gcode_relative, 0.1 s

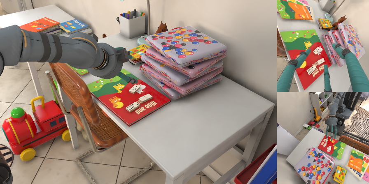R 720 160 146, 67 37 -64, 56 32 77, 90. Base. Camera 306 -511 653, 46 65 -61, 82 -57 0

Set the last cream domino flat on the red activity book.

M2
